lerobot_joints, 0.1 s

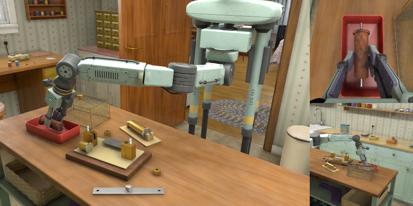R joints 2 99 90 67 -110 -69 -152, 737 -480 897, -3 -46 -89, -100 8 -1, 31. Torso joints 614. Base. Camera 1394 254 1331, -84 -41 -36, -44 90 2
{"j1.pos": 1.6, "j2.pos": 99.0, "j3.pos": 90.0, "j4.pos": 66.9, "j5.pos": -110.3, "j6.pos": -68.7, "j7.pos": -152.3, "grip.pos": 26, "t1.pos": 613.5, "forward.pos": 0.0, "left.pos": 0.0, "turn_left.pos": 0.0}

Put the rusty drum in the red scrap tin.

{"j1.pos": 1.4, "j2.pos": 97.7, "j3.pos": 90.4, "j4.pos": 67.3, "j5.pos": -109.4, "j6.pos": -67.9, "j7.pos": -152.2, "grip.pos": 19, "t1.pos": 613.7, "forward.pos": 0.0, "left.pos": 0.0, "turn_left.pos": 0.0}
